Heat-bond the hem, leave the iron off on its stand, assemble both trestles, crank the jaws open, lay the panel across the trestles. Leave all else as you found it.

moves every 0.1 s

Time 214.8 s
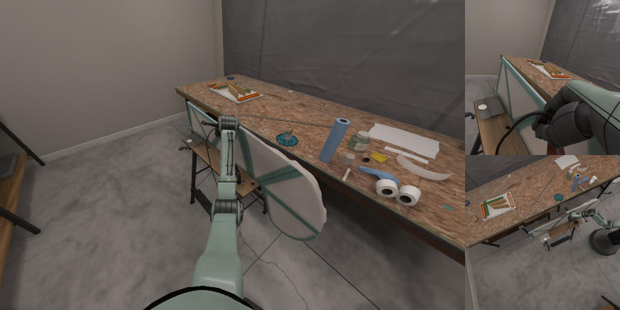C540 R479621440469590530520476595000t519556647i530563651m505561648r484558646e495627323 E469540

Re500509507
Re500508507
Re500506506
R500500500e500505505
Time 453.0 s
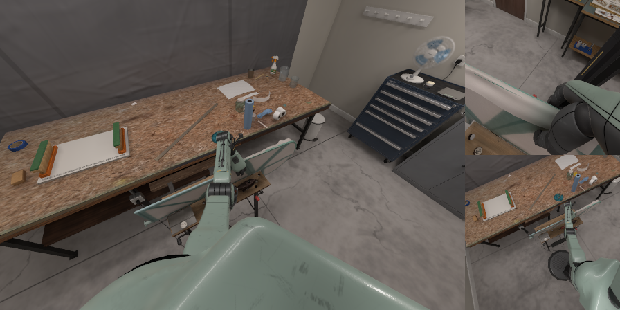C550 R511706399504591542550535421016t520545648i527579649m505581649r484581645e489633313 E440550

Rt500481501i500505501r500503500
Rt500492500r500501500
Rt500499500
Ri500499500
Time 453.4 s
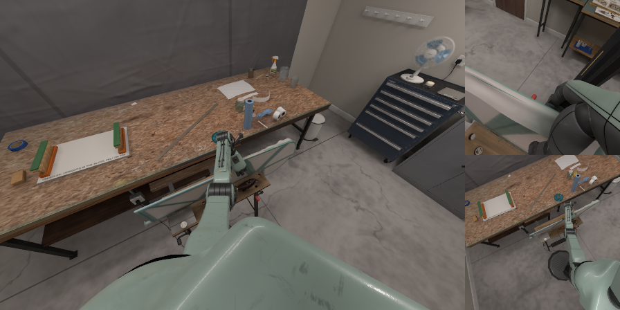C550 R511706399504591542550535421036t520528649i527584650m505584650r484584645e489633312 E440550

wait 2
R500500499t500501500i500498500r500499500
R501501497t500505499i500496499m500499500r500498500
R502501497t500502500i500499500m500498500
R502501497501499500500t500504500i500498500m500499500r500496500
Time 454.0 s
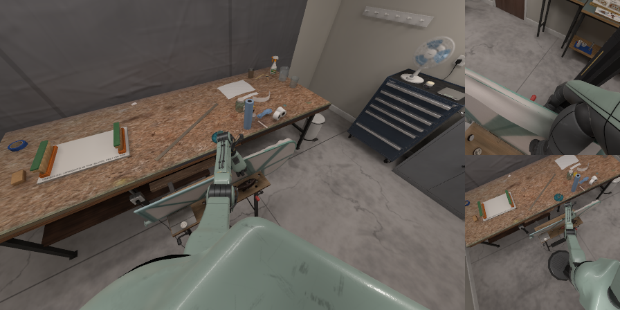C550 R512706399503591542550535421032t520531648i527581650m505583649r484582645e490634312 E440550

R501500498t500499500i500501500r500500501
Rm500499500r500501500
R500499500
Rt500500501i500499500r500497500
Rt500503500i500496500m500496500r500495500
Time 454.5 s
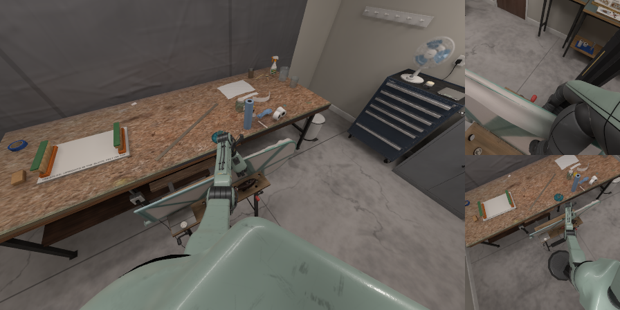C550 R512706398503590543551536422032t520530648i527581650m505582649r484582645e490636310 E440550

Rt500504500r500495500
Rt500505500i500496500m500496500r500495500
Ri500496500m500496500r500495500
Rt500504500i500496500m500496500r500495500
